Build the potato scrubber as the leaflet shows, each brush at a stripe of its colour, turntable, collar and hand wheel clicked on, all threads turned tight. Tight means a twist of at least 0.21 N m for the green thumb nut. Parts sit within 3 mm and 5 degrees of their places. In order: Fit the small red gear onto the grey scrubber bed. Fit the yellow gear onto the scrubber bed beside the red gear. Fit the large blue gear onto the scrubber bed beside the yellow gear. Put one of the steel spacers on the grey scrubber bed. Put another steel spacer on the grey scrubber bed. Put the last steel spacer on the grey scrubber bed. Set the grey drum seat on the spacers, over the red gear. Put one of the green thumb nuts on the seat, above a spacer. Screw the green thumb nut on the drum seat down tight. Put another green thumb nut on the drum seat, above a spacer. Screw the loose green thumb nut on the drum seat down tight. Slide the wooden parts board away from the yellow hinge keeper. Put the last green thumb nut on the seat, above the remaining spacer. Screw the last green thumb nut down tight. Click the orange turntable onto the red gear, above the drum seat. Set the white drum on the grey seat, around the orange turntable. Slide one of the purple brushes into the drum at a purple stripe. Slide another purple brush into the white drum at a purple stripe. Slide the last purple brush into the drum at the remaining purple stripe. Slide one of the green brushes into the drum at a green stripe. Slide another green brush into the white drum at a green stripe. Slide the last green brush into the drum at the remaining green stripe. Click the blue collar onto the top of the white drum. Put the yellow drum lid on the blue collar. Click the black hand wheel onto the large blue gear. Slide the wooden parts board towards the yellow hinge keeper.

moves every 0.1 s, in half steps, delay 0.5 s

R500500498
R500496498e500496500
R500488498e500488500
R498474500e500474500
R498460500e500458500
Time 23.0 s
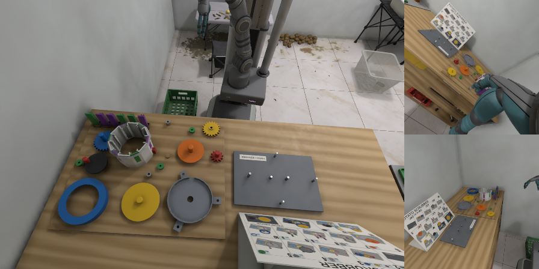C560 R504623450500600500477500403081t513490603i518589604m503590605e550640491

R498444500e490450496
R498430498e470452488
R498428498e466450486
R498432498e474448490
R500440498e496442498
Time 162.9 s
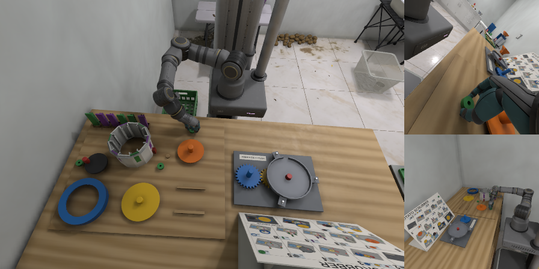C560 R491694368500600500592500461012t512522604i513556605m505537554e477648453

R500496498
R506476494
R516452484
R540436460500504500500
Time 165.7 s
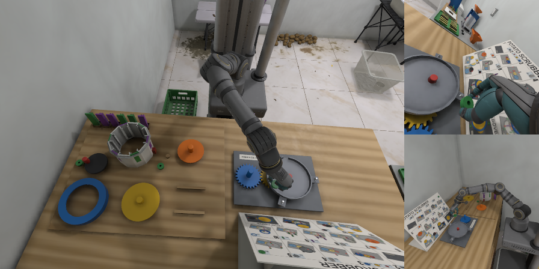C560 R566670293500600500573500431013t514521604i513556605m505538553e519627380

hold
hold
hold
hold
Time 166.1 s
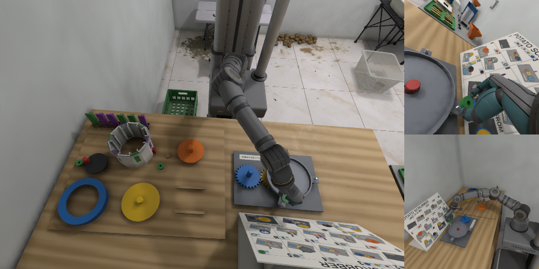C560 R572679287500600500571500429013t514521604i513556605m505538553e523631377

hold
R498498502
hold
Rt500513497
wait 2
R498500500
R500504500
R500508500
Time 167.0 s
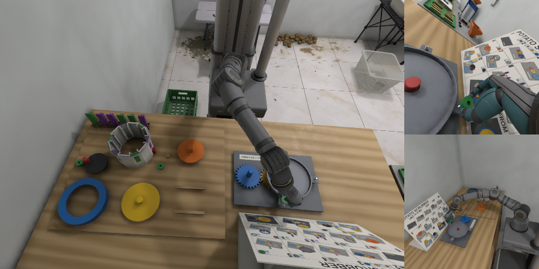C560 R572681287500600500570500429013t514521604i513556605m505538553e523632376

R500512502
R500512502
R498512500
R498512500
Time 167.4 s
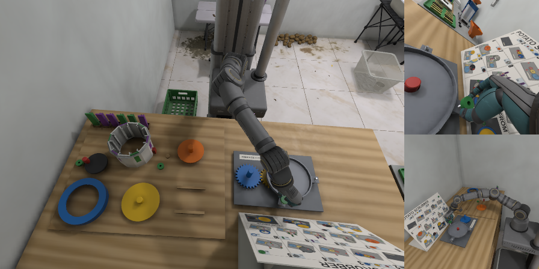C560 R572681287500600500570500429013t512521604i513555605m505538553e523632376

R498512500t503513497i501487496
R498512500
hold
Rt502510498i502489497
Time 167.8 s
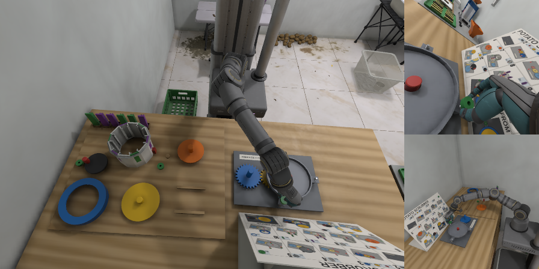C560 R572683287500600500570501429013t512521604i513555605m505538553e523632376

Rt501512497i502487496
hold
hold
Rt501506499i501493499
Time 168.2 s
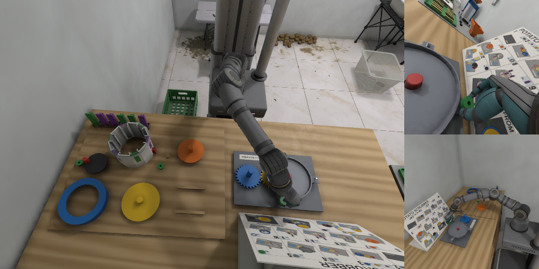C560 R572685287500600500570500429012t513522604i512556605m505538553e523633376

Rt501500500i501500500
Rt500499500i500501500
Rt500498500i500501500
Rt500498500i500502500
Rt500497500i500502500
Rt499494500i500507500m500499503
Rt499495500i500505500m500500505
Rm500500505
Rm500500505
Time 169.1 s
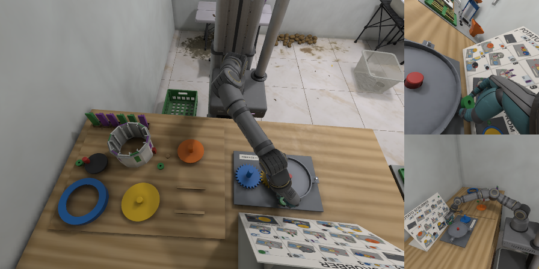C560 R572685287500600500570501429017t514519604i513559606m505538553e523633376

Rm500500504
Rm500499504
hold
hold
R500486502498500500500
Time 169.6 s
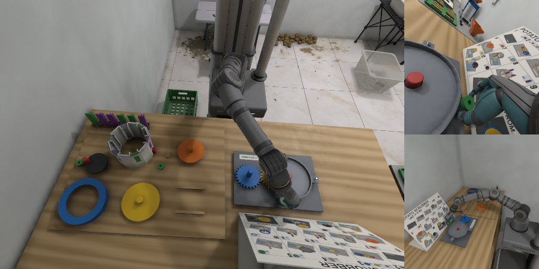C560 R572685287500600500570501429023t513515604i513564606m505537558e523633376

R500474502494500500500e494490504
R500472502484500500500e480480516
R500482502474502500500
R502494504468502500500
R502500504468502502500
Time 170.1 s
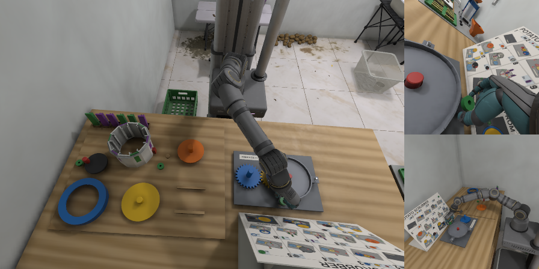C560 R572685287500600500570500429023t513514604i513564606m505536562e523633376

R500502504476500500500
R500500502486500500500
hold
hold
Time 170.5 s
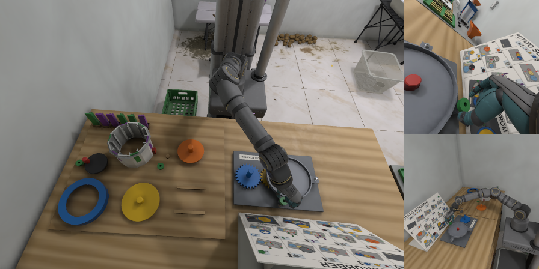C560 R572682287499600492570495429023t513514604i513564606m505536562e521630378

hold
hold
R510500502
R520500502
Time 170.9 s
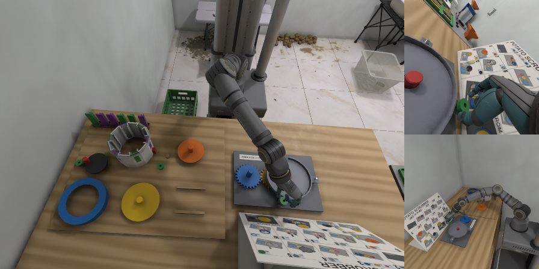C560 R573682287499598480570486430023t513514604i513564606m505536562e518626381

R530500500
R534498496
R532498490
R528500482t501503500
R520502474t501505500
R512506470t500507500
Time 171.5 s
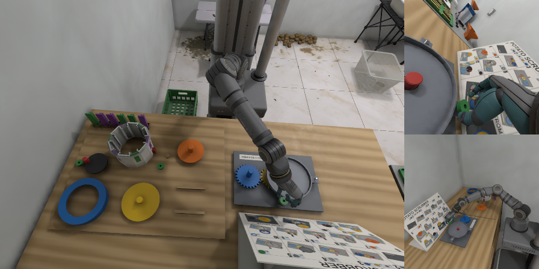C560 R574682287499598479570486430023t513514604i513564606m505536562e519625381

R502508466t498508500
R494508468t496508500
R484506472t494506499
R478504480t493503499
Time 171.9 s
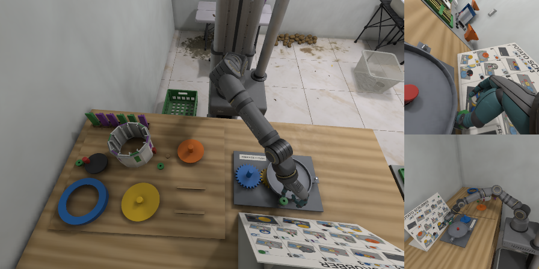C560 R579682286499598480570486430028t514509605i513564606m505536562e523627379

R472502490t493500499
R470502500t494497500
R470500510t496495500
R474498518t498492501
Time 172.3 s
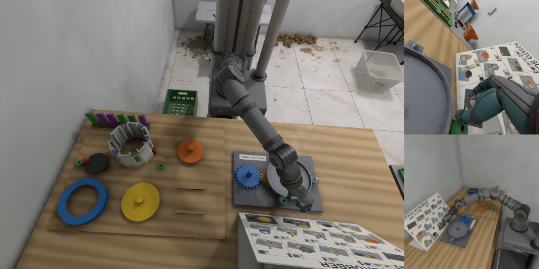C560 R581683281499598480570486430020t517517605i513564606m505536562e525631376

R478498522t500490501
R484498526t502488502
R492498528t505487502
R500498528t507488502
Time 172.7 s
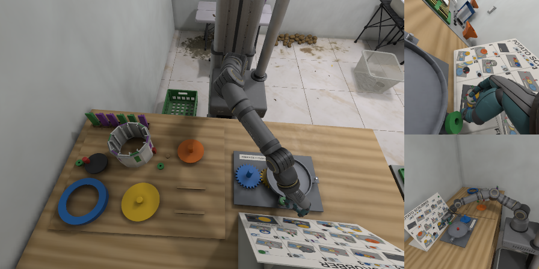C560 R577683279499598479570486430015t511522603i513564606m505536562e524632376

R508496528t509492501
R516496526t508497500
R522494516t502503500
R528498506t499506500
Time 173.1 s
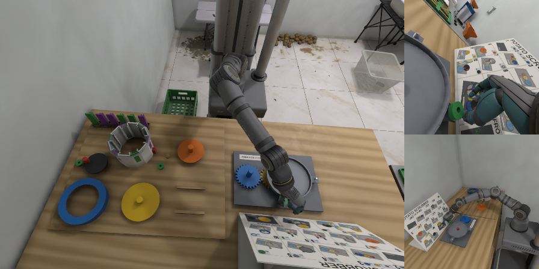C560 R574683282499598479570486430020t506518604i513564606m505536562e520628379

R530498494
R528500484
R518502474t499504500
R508506468t499504499
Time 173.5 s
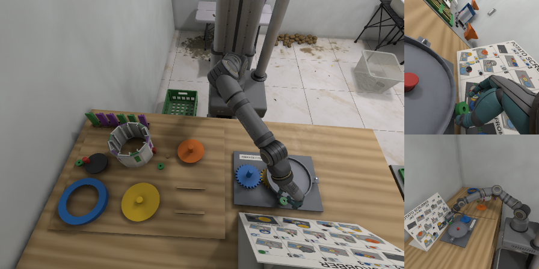C560 R575682287499598479570486430029t514508605i513564606m505536562e520625381

R500506466
R492508468t496505499
R484506472t493503499
R476504480
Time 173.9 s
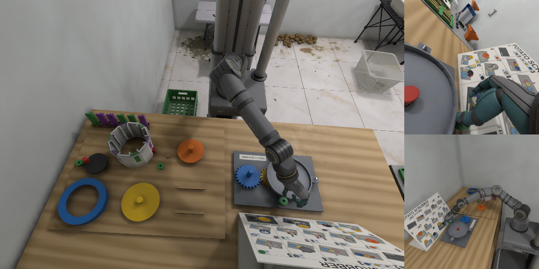C560 R580682286499598479570486430025t514512605i513564606m505536562e523626379

R472502490t493499500
R468502500t494496500
R468500510t495494501
R470500518t497491501
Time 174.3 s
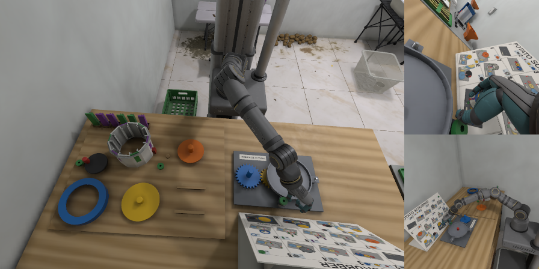C560 R581683282499598480570486430022t518516604i513564606m505536562e525629377

R478498524t499489502e472486516
R484498528t502488502e474482518
R488496534t504489501e474478522
R488492536t506492501e476472524
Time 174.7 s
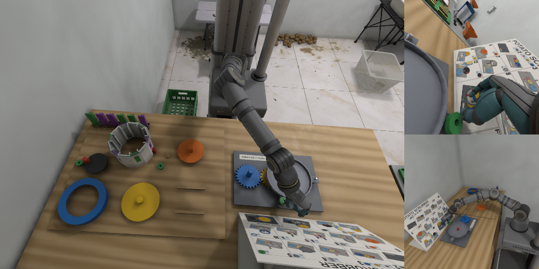C560 R578683279499598479570486430016t512522603i513564606m505536562e525631376

R490492530t508495500e482476520
Rt504502500e490486512
R498498508t501505500
hold
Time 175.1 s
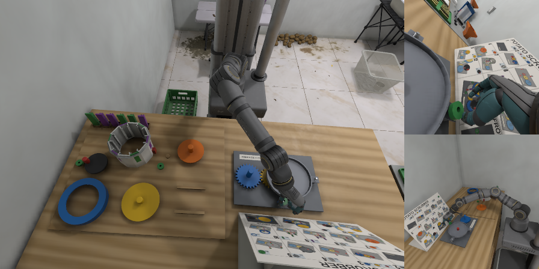C560 R574683282499598479570486430021t506517604i513564606m505536562e521629378

hold
hold
R510498504
R522498506
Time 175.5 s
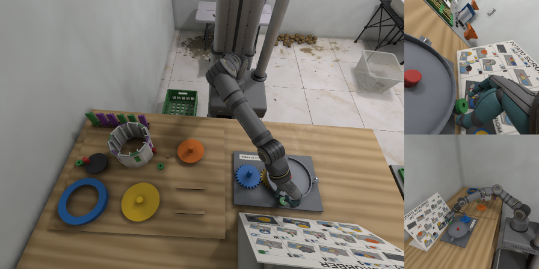C560 R572682287499598479570486430028t513510605i513564606m505536562e518626382

R532500504
R536500500
R534500490
R530500482
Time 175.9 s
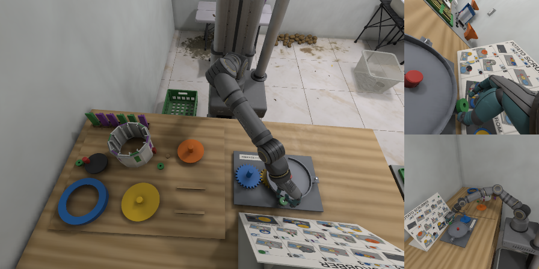C560 R573682287499598479570486430024t512514605i513564606m505536562e518626382

R520504472
R506508468t500502500
R498508464t499504499
R492510466t497505499
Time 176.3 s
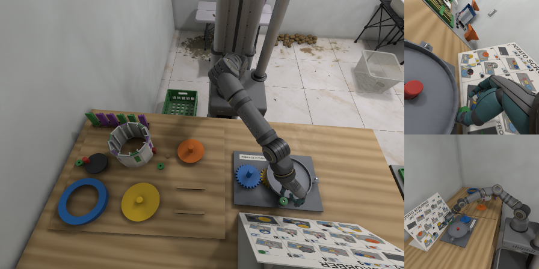C560 R578682287499598479570486430024t512513605i513564606m505536562e521625381

R484508472t494504499
R476506478t493502500
R470502490t493499500
R468502500t493497500
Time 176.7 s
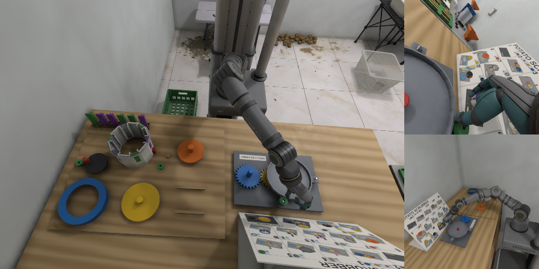C560 R581682283499598480570486430025t517513605i513564606m505536562e524629378

R468500510t494494500
R470498518t496491501
R476498524t498489501
R482498526t501487502
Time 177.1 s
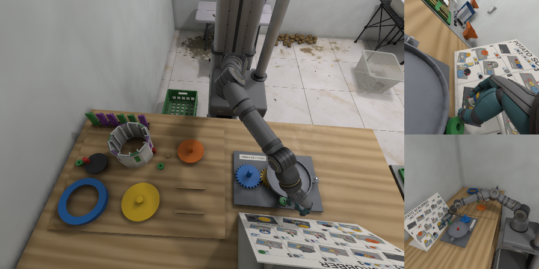C560 R579683280499598479570486430017t514521604i513564606m505536562e525632376

R492498528t504488501
R500498528t506490501
R508494528t507495501
R514492526t505499500
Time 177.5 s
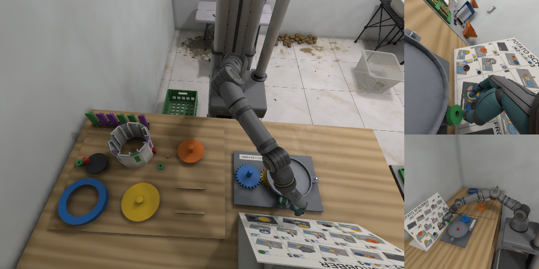C560 R575683281499598479570486430017t507521603i513564606m505536562e522630378

R522492520t503503500
R530494508t501506500
R532498494
R530500482t499504500
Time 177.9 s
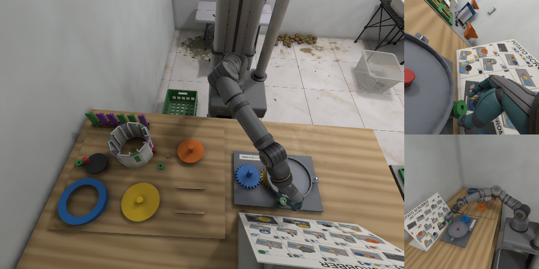C560 R574683285499598479570486430029t510509604i513564606m505536562e520628380

R518504472
R506508468
R496510466t498502500
R490510468
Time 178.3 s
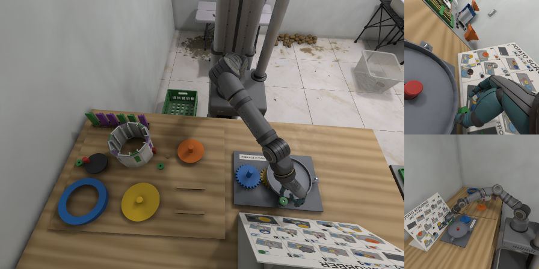C560 R577682287499598479570486430026t514511605i513564606m505536562e520624381

R484508472t494502500
R476506478t492501500
R470502490t492498499e484514496
R468502500t492496500
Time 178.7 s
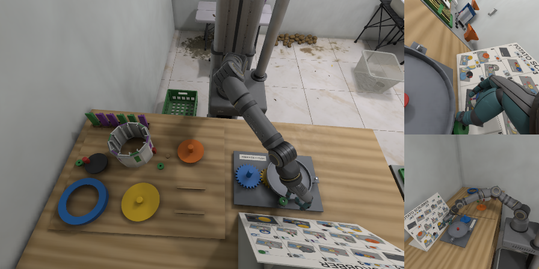C560 R581683283499598480570486430024t517514605i513564606m505536562e525628378

R468500510t494493500
R470500518t496490500
R476498524t499488501
R482498526t502487501
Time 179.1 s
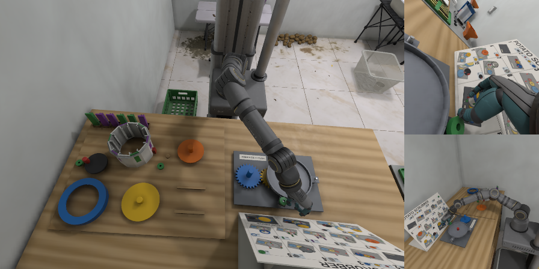C560 R579683280499598479570486430018t515520604i513564606m505536562e526631376

R492496526t504489501
R500496526t506492501
R508492526t506497500
R514492526t504503500
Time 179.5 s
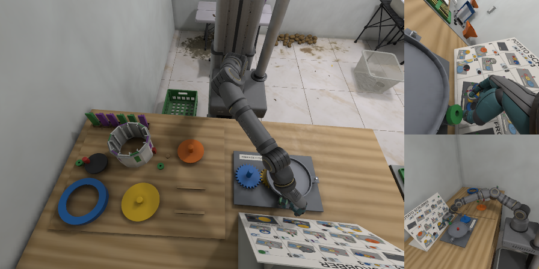C560 R575683281499598479570486430017t507520603i513564606m505536562e522631377

R522492520t502506500
R530494510t500506500
R532496496
R532498484
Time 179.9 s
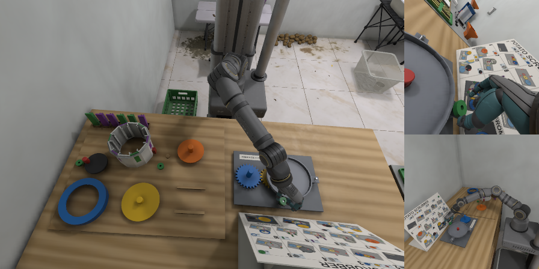C560 R574683284499598479570486430029t510508604i513564606m505536562e519628380

R518506472
R506510466
R496512464t499504500
R490514466t497505500
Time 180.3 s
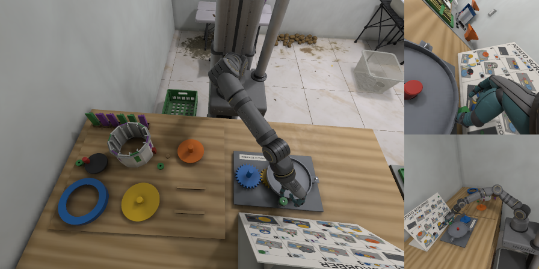C560 R577682287499598479570486430025t513513604i513564606m505536562e520625381

R482512470t495503500
R474508478t493501500
R470502490t492498500
R468502500t493496500
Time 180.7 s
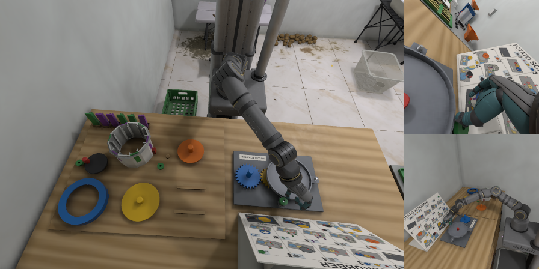C560 R581682284499598480570486430026t516512604i513564606m505536562e524627379

R468500510t494493501
R470500516t496491501
R476498522t499489501
R482496528t502488501
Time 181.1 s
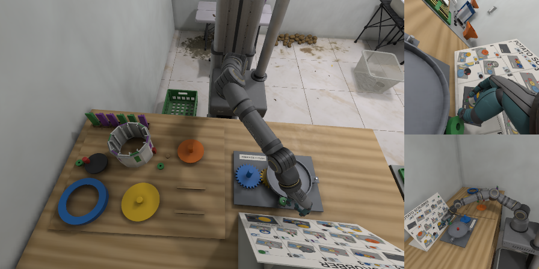C560 R579684280499598480570486430017t515520604i513564606m505536562e525631376

R486492534t504489501
R488488538t506491501
R490488528t506496500
R494492518t503503500
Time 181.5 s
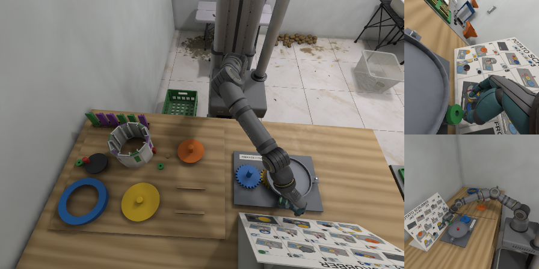C560 R575684280499598479570486430017t507521604i513564606m505536562e523631377

Rt501506500
hold
hold
hold
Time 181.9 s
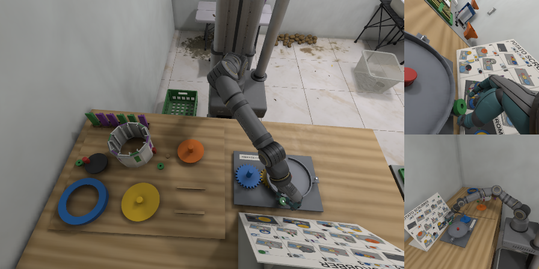C560 R573682285499598479570486430029t511509605i513564606m505536562e519627380

R512500502
R524500502
R534498502
R538498498
R534498490
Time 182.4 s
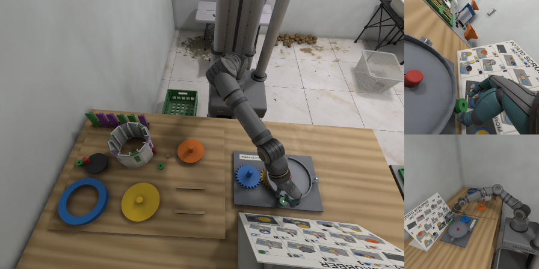C560 R572682287499598479570486430024t512514605i513564606m505536562e518625382

R530500482
R516506474
R506512468t500504499
R498514466
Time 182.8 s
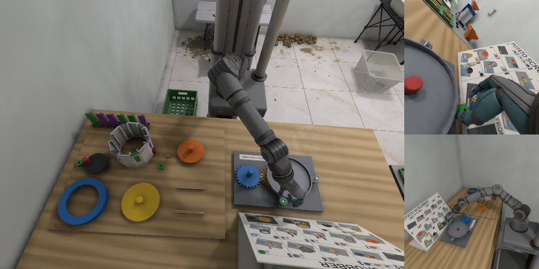C560 R576682287499598479570486430024t512514605i513564606m505536562e520625381

R492514466t496507499
R486514470t493506499
R476508476t492503500
R472504490t492500500e484514496
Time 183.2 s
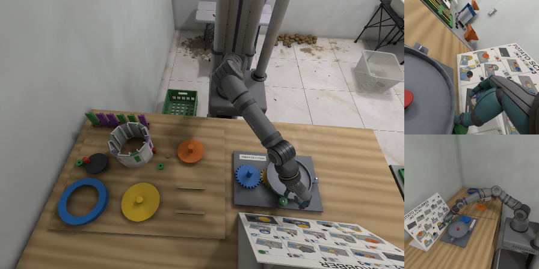C560 R580682285499598480570486430028t515509605i513564606m505536562e523626379

R468500500t493497500e476504504
R468500510t495495500e472494510
R470498516t496492501e472488514
R478498522t499490501e474482516
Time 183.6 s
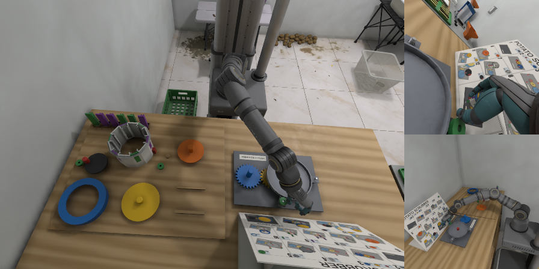C560 R580684280499598480570486429018t515520604i513564606m505536562e526631376

R484496526t501489502e476480518
R492496528t504489501e482478518
R498496528t506491501e488478516
R508494524t508493501e496480512
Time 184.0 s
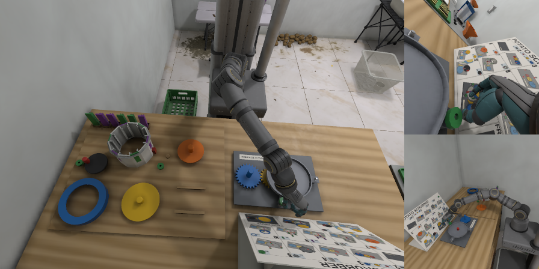C560 R576684280499598479570486430015t509523603i513564606m505536562e523632376

R518490518t508497501e504482508
R522490510t505500500e512488502
R526492504t504502500e516496498
R524496496t500505500e518504492
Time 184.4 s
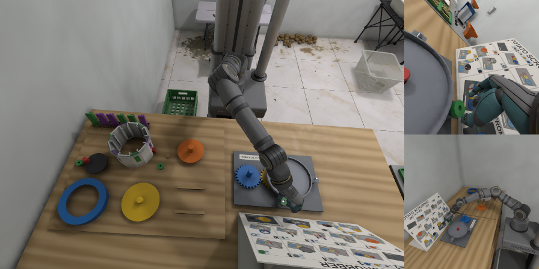C560 R574683283499598479570486430024t506514604i513564606m505536562e520629379

R522498488t498505500e520510488
R518506480t498506500e520518482
R514512472t498508500e520526480
R506514468t497511499e518530478
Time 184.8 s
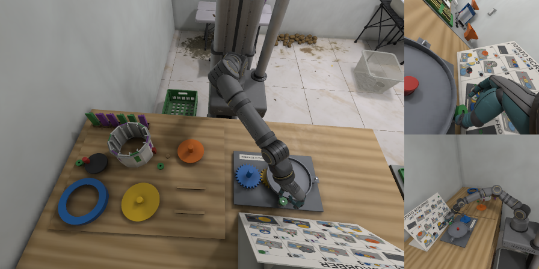C560 R576682286499598479570486430029t514509605i513564606m505536562e520626380

R498516466t495514499e514532480
R484518468t493516498e504530486
R474514474t491511498e496524490
R470506488498500500500t493504499e488510498
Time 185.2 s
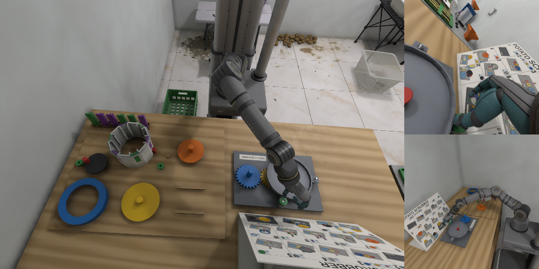C560 R580682284499598480570486429032t516505605i513564606m505536562e523628378

R472500502t497499500e480498506
R474498510t499496501
R476496518t500495501
R480496522t501493502
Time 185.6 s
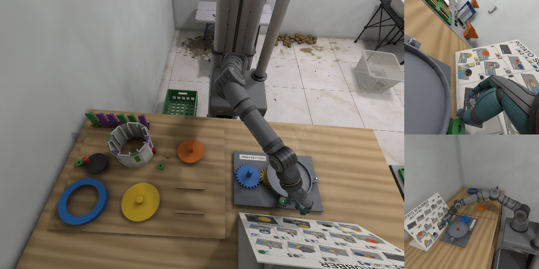C560 R580684280498598480570487429018t514520604i513564606m505536562e525631376

R484498526t502490502
R490496528t504487502
R498496530t506487502
R508494526t509485502
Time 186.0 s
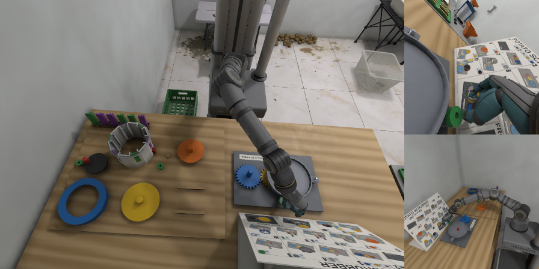C560 R575684280498598479569486429014t509524603i513564606m505536562e522631377

R518492518t509489501
R526492510t508493500
R528492502t505498500
R526496496t499504500
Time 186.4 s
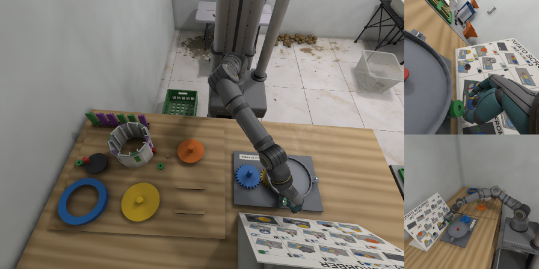C560 R573683283498598479570486430016t506521603i513564606m505536562e520629379

R522498488t497507500
R520506480t497508500
R514512474t497508499
R508514468t498512499
